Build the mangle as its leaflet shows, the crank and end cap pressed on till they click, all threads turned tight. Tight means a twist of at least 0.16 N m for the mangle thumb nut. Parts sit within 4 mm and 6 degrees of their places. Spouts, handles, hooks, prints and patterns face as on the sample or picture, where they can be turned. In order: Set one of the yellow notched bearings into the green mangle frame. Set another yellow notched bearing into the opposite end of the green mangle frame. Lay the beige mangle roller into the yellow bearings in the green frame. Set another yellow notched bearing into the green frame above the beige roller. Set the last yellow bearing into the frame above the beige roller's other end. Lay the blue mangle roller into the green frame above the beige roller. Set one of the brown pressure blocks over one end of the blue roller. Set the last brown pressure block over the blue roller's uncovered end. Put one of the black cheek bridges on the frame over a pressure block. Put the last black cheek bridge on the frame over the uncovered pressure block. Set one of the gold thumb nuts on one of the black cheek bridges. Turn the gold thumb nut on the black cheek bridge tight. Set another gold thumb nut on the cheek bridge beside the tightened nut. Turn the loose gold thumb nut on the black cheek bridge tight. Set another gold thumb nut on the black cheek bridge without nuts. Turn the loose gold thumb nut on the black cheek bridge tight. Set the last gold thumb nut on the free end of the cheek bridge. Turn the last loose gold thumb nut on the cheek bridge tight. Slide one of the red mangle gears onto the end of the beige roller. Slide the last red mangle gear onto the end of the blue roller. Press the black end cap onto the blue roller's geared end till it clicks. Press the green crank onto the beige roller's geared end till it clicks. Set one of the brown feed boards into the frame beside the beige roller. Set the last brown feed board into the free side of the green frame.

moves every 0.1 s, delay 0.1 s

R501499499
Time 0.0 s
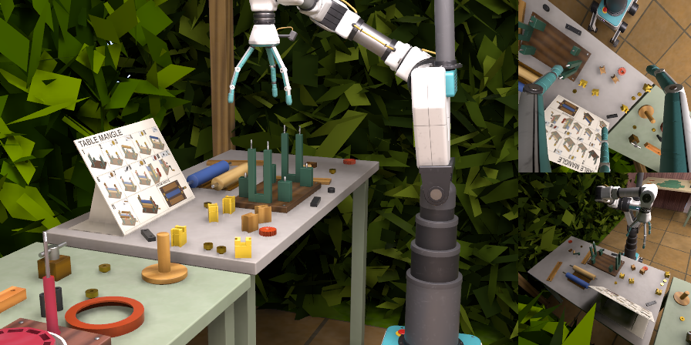C514 R503573746500600500470500405175t500404700i583548700m417548700e553516821

R500501499t500506500i495497500m505497500
R497505500t500512500i490494500m510494500
R492513503t500512500i490494500m510494500
R487522507t500511500i491495500m509495500
R483529510t500511500i490495500m510495500
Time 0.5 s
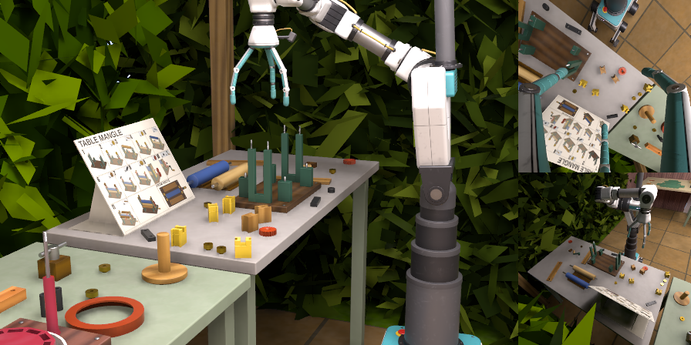C514 R501576746500600500470500405154t500417700i573542700m427542700e552519821

R481533511t500511500i490495500m509495500
R483529510t500511500i491495500m509495500
R487522507t500511500i491494500m509494500e495512504
R492513504t500511500i491494500m509494500
